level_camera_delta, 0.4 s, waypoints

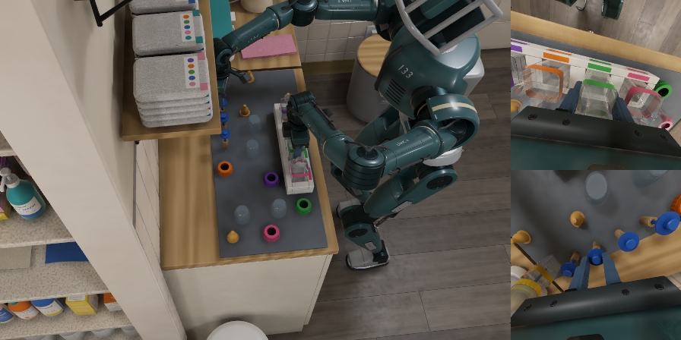R -90 1307 1064, 1 100 0, -15 0 -99, 25. L 139 1326 893, -1 100 -1, 11 0 -99, 48. Base. Camera 2290, 1 85 52, 100 -1 0

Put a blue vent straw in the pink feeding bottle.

R500502499499499501485 L500513500500501499490 B500500500
